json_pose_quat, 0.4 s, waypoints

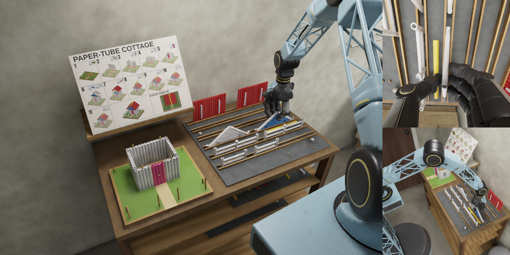R 710 -355 80, 0 0 -100, 100 -7 0, 9, tips 0 -19 176, 30 13 179, 0 13 179, -30 13 179. Base. Camera -77 489 870, 70 -35 -62, -47 -88 -3
{"arm": {"position": [0.710, -0.355, 0.080], "rotation": [0.002, 0.730, 0.683, -0.001], "gripper": 0.009, "thumb": [0.000, -0.019, 0.176], "index": [0.030, 0.013, 0.179], "middle": [0.000, 0.013, 0.179], "ring": [-0.030, 0.013, 0.179]}, "base": [0.000, 0.000, 0.000]}

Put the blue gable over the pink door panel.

{"arm": {"position": [0.710, -0.355, 0.081], "rotation": [-0.004, 0.730, 0.684, -0.003], "gripper": 0.000, "thumb": [0.000, -0.006, 0.170], "index": [0.030, 0.008, 0.175], "middle": [0.000, 0.006, 0.176], "ring": [-0.030, 0.008, 0.176]}}
